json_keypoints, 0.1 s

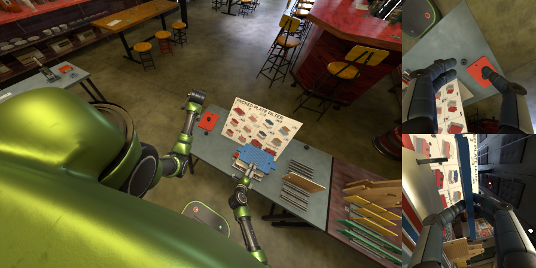R 497 -74 150, 98 0 19, -19 0 98, 5, tips 0 -12 144, 12 10 147, -12 10 146. L 573 386 232, 0 0 -100, 64 77 0, 46, tips 0 32 146, 12 -31 147, -12 -31 147. Base. Camera 93 38 920, 47 29 -84, 53 -85 0
{"right": {"points": [379.1, -73.2, 127.5, 499.3, -73.8, 138.0, 494.5, -73.7, 162.6], "thumb": [0.0, -11.8, 143.9], "index": [11.5, 10.3, 146.6], "middle": [-11.5, 10.5, 146.1]}, "left": {"points": [573.2, 386.1, 352.1, 594.4, 411.0, 232.0, 552.3, 360.5, 232.1], "thumb": [0.0, 32.2, 145.6], "index": [11.5, -30.7, 146.6], "middle": [-11.5, -30.7, 146.6]}, "base": [0.0, 0.0, 0.000]}

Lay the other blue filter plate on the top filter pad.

{"right": {"points": [379.5, -73.3, 124.1, 499.2, -74.0, 137.1, 495.4, -74.0, 156.7], "thumb": [0.0, 15.3, 128.9], "index": [11.5, -14.5, 133.8], "middle": [-11.5, -13.5, 133.1]}, "left": {"points": [572.7, 386.0, 352.2, 594.0, 411.1, 232.2, 551.8, 360.4, 232.3], "thumb": [0.0, 32.5, 145.8], "index": [11.5, -31.1, 146.6], "middle": [-11.5, -31.1, 146.6]}, "base": [0.1, 0.0, 0.000]}
